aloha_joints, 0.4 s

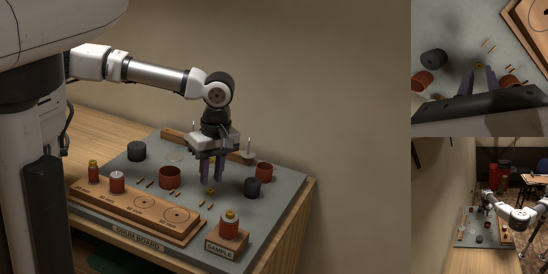R joints -43 95 96 114 88 83 53, 680 -106 870, 0 0 -100, -84 55 0, 27. Torso joints 628. Base. Camera -163 -486 1455, 80 38 -46, 46 -89 7
[-0.747, 1.656, 1.667, 1.981, 1.530, 1.450, 0.925, 0.25, 0.628, 0.000, 0.000, 0.000]

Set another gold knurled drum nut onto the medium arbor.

[-0.740, 1.620, 1.723, 1.974, 1.585, 1.412, 0.921, 0.25, 0.628, 0.000, 0.000, 0.000]
